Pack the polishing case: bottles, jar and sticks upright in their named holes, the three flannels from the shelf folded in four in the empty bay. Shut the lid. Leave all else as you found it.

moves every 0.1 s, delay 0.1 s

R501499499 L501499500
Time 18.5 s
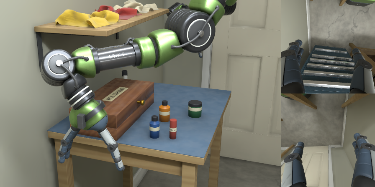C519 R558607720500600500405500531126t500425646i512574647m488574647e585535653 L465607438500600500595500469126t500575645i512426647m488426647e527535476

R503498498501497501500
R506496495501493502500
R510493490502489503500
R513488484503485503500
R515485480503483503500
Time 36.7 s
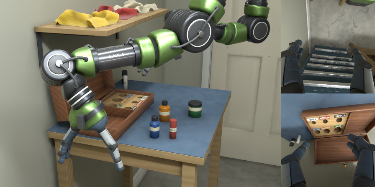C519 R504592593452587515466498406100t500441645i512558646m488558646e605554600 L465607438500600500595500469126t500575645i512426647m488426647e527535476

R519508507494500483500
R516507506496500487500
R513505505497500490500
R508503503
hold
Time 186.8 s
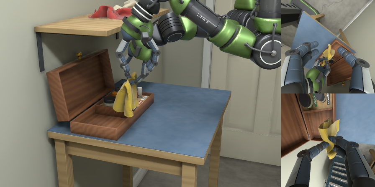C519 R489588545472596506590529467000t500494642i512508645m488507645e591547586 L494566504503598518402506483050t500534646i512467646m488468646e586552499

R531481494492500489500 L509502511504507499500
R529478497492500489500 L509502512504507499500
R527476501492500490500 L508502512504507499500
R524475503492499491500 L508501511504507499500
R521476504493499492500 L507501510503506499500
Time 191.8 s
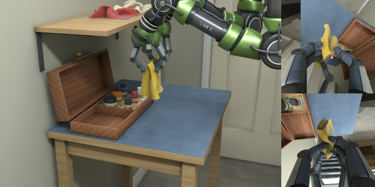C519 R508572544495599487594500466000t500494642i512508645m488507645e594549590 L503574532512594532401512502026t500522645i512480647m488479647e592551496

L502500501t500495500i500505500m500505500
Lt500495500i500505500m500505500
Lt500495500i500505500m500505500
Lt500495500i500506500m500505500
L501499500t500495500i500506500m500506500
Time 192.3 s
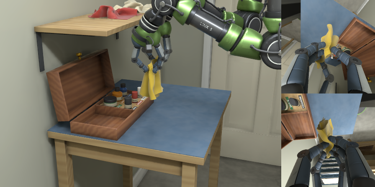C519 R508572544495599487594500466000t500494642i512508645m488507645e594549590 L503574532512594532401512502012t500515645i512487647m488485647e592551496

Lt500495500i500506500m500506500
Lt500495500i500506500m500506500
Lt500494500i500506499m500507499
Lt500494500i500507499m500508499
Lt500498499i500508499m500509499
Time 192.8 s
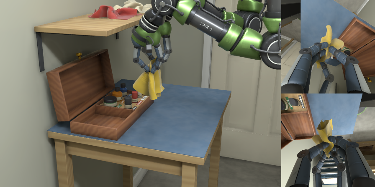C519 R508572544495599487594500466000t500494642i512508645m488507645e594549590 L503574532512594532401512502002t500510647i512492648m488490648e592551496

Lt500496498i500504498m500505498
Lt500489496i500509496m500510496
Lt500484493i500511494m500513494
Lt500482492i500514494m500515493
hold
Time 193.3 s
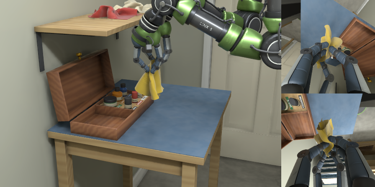C519 R508573544496599487594500466000t500494642i512508645m488507645e594549590 L503574532512594532401512502001t500510647i512493648m488491649e592551496

hold
hold
L502498500
L502496500499500501500
L503493499497500501500
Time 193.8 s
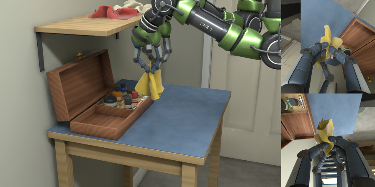C519 R508572544495599487594500466000t500494642i512508645m488507645e594549590 L503574532512594532401512502001t500510647i512493648m488491648e592551496

L503491499497500502500i500515493
L503491498497500502500
L503492498497500501500
L503493499497500501500
L502494499
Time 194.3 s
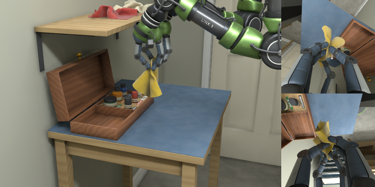C519 R508572544495599487594500466000t500494642i512508645m488507645e594549590 L504571531510596528401510502001t500510647i512493648m488491648e592551496

L502496500
L502497500499500500500
hold
hold
hold
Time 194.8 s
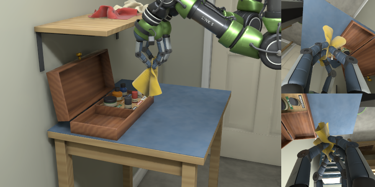C519 R508572544495599487594500466000t500494642i512508645m488507645e594549590 L504570531510596526400510502001t500510647i512493648m488491648e592551496

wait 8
L501501500
L501503501t500490494i500507495m500508495
Lt500506498i500492498m500493498
Lt500518499i500481499m500483498
Lt500520500i500479500m500481499
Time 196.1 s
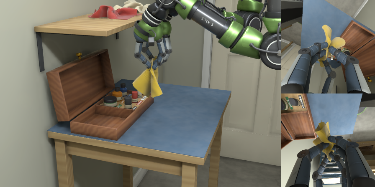C519 R509573544496599487594500466000t500494642i512508645m488507645e594549590 L504571531510596526400510502012t500515645i512486646m488486647e592551495

Lt500515500i500485500
Lt500506500i500494500m500493500
Lm500498500
hold
hold
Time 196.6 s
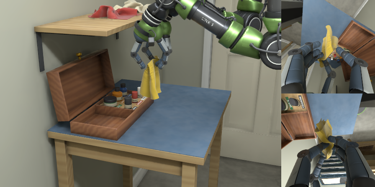C519 R508573544496599487594500466000t500494642i512508645m488507645e594549590 L504571531510596526400510502040t500529645i512472647m488472646e592551495

hold
hold
hold
hold
hold
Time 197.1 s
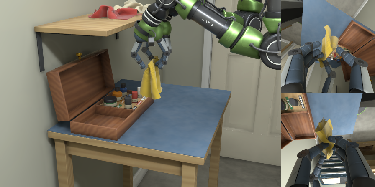C519 R508572544496599487594500466000t500494642i512508645m488507645e594549590 L504571531510596526400510502040t500529645i512472647m488472646e592551495

hold
hold
hold
hold
hold
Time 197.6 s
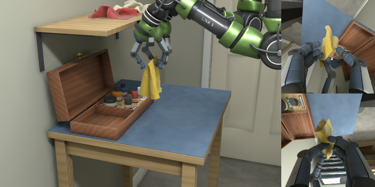C519 R508572544496599487594500466000t500494642i512508645m488507645e594549590 L504571531510596526400510502040t500529645i512472647m488472646e592551495

hold
hold
hold
hold
hold
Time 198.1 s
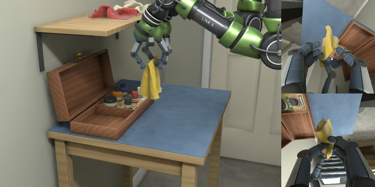C519 R508572544496599487594500466000t500494642i512508645m488507645e594549590 L504571531510596526400510502040t500529645i512472647m488472646e592551495

hold
hold
hold
hold
hold
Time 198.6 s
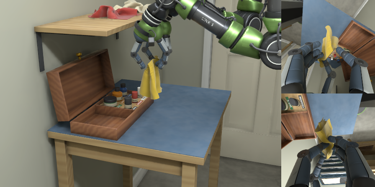C519 R508572544496599487594500466000t500494642i512508645m488507645e594549590 L504571531510596526400510502040t500529645i512472647m488472646e592551495

hold
R503502507500501500500 L500502495503498503500
R505505514500503500500 L499506491505497506500
R508508523499504500500 L501512493508496507500
R510510529499505501500 L504518500509497507500
R511512533499506501500 L507522510509499505500
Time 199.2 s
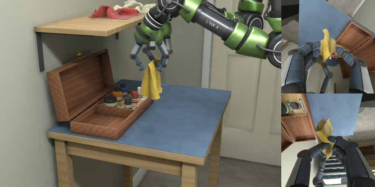C519 R510574549495599487593500463000t500494642i512508645m488507645e598550593 L504574529503595532400504499040t500529645i512472647m488472646e600550495

R511513533500506501500 L509524518507501503500
R510513533500506500500 L510524523506502501500
R510513533500506500500 L510523525506503500500
R511512533500506500500 L511523524506503500500
R511512533500506501500 L511523524506503500500
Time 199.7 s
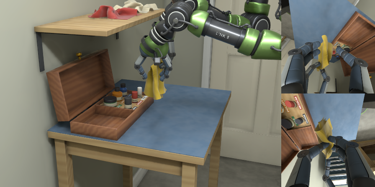C519 R514580563493599486589500455000t500494642i512508645m488507645e608552600 L507584537501591542400501501040t500529645i512472647m488472646e606548491

R511512533500505501500 L511523524505503500500
R511512533500506500500 L511523525505503500500
R511512533500506500500 L511523525505503500500
R511513533500506500500 L511523524506503500500
R511513533499506501500 L511523524506503500500
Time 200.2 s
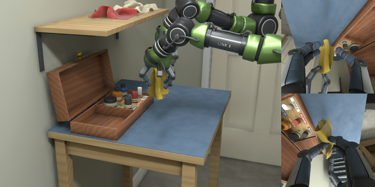C519 R518586578492599487585500447000t500494642i512508645m488507645e617552604 L511594548503587549400501506040t500529645i512472647m488472646e607547488

R511512532499506501500 L511523524506502500500
R510511530500505501500 L510521523505502500500
R509511527500505500500 L509519520505502500500
R508509523500504500500 L507516516504502500500
R506507518500503500500 L506513513503502500500
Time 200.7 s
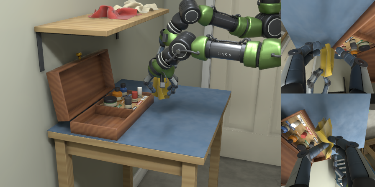C519 R522591591490599486580500440000t500494642i512508645m488507645e625551606 L515603558506583555400500509040t500529645i512472647m488472646e605548485

R504504511 L504507508502501500500
L502503504
hold
hold
hold
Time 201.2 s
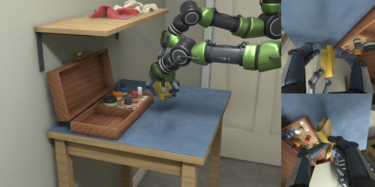C519 R523593595490599486579500439000t500495642i512508645m488507645e626551606 L516606561506582557401500510040t500529645i512472647m488472646e604548485

hold
hold
R500499499 L500499499
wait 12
L501502505t500498500i500502500m500501500
L501505510t500493499i500505499m500505499
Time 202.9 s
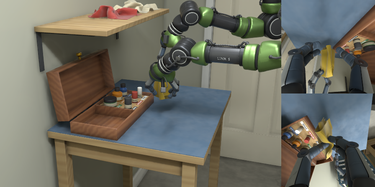C519 R522592594490599486579500439000t500495642i512508645m488507645e626551606 L516606561506582557401500510040t500529645i512473647m488472646e604548485

L502508516t500497500i500502500m500502500
L502509520t500493498i500506499m500506499
L503510522t500502500i500499500m500499500
L503510523m500499501
L503510523t500504501
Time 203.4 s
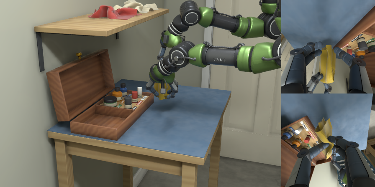C519 R522592594490599486579500439000t500495642i512508645m488507645e626551606 L516610569506582557401500510033t500525645i512476646m488475646e598549485

L504510523
L504507522
L504506521
L504504517
L504503513
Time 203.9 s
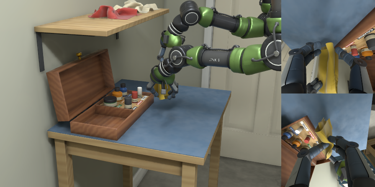C519 R522592594490599486579500439000t500495642i512508645m488507645e626551606 L517614579506582557401500510036t500527645i512475646m488474647e593550487

L503502508
hold
hold
hold
Lt500496500i500503500m500505499
Li500504500m500506499
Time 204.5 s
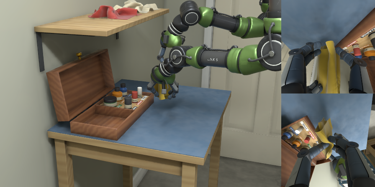C519 R522592594490599486579500439000t500495642i512508645m488507645e626551606 L518615581506582557401500510034t500526645i512475646m488475647e591551488

Lt500496500i500504500m500505500
Lt500496500i500504500m500504500
Lt500496500i500504500m500504500
Lt500496500i500504500m500505500
Lt500496500i500504500m500505500
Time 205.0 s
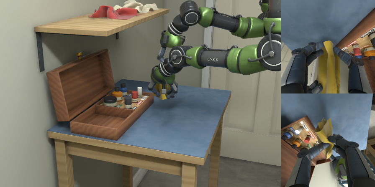C519 R522592594490599486579500439000t500495642i512508645m488507645e626551606 L518614581506582557401500510021t500520645i512481646m488482646e591551488

Lt500496500i500504500m500505500
Lt500496500i500504500m500505500
Lt500496500i500504500m500505500
Lt500496500i500504500m500505500
Lt500496500i500504500m500505500
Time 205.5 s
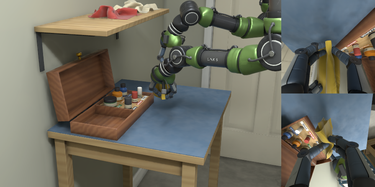C519 R522592594490599486579500439000t500495642i512508645m488507645e626551606 L518614581506582557401500510009t500514645i512487646m488490647e591551488

Lt500496500i500504500m500505500
Lt500496500i500504500m500505500
Lt500496500i500504500m500505500
Lt500495500i500505500m500505500
Lt500495500i500505500m500505500
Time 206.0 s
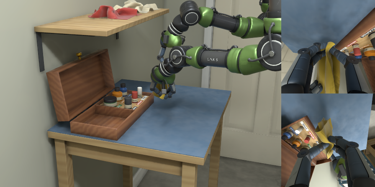C519 R522592594490599486579500439000t500495642i512508645m488507645e626551606 L518614581506582557401500510000t500509646i512491647m488495647e591551488

Lt500494500i500506500m500505499
Lt500499499i500507499
Li500508498
Lt500489495i500508496m500509496
Lt500482492i500511494m500513494
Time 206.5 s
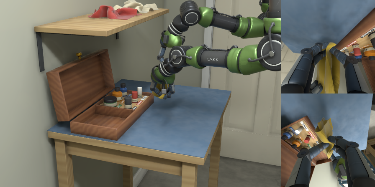C519 R522592594490599486579500439000t500495642i512508645m488507645e626551606 L518614581506582557401500510000t500510647i512494648m488497648e591551488

Lt500478490i500514492m500516492
hold
hold
hold
hold
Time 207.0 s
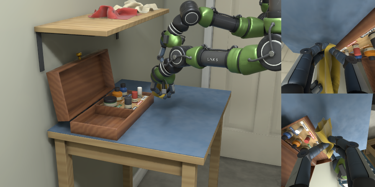C519 R522592594490599486579500439000t500495642i512508645m488507645e626551606 L518614581506582557401500510000t500508646i512494647m488497648e591551488

hold
hold
R501500500 L504497497
R500501501 L508495495499501500500
R498502502 L512492492
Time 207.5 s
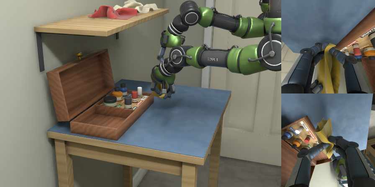C519 R522593595490599486579500439000t500495642i512508645m488507645e626551606 L518614580506582557401500511000t500508646i512494647m488497648e592550487

R497503503 L515490491498501501500
R497503503 L516488491498501501500
R497503503 L515486491497501500500
R497503503 L514485492497501500500
R497503503 L513483493
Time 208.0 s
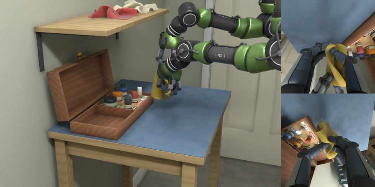C519 R520594596490599486579500439000t500495642i512508645m488507645e625551605 L524609577507584554401500512000t500508646i512494647m488497648e596549482

R497503503 L512482494498501500500
R497502503 L511481495498501501500
R497502503 L510482495497501500500
R497502503 L509484495498501500500
R498502503 L507486497498501500500i500513494
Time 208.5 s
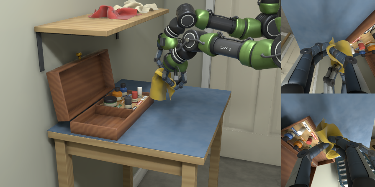C519 R519596597490599486579500439000t500495642i512508645m488507645e623551605 L529601574507586551401500513000t500508646i512495646m488496648e598548478

R499502502 L506490497
Rt500519489i500482491 L504494498
L503497499
hold
hold
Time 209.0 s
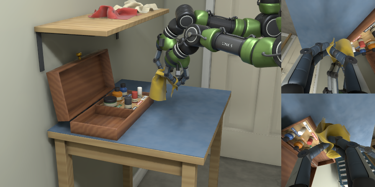C519 R518596598490599486579499439000t500495641i512507645m488508645e623551605 L530599574507587550401500514000t500508646i512495646m488496648e598548477

hold
hold
hold
hold
hold
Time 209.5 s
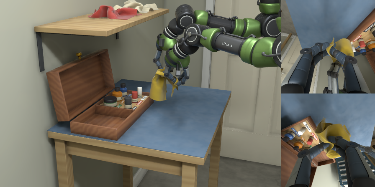C519 R518596598490599486579499439000t500495641i512507645m488508645e623551605 L530599574507586550401500514000t500508646i512495646m488496648e598548477

hold
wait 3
R501495500 L501495499499500500500
R501489500 L501489500498500501500
R501483500 L500482501497500501500
R502478499 L500479502496500501500
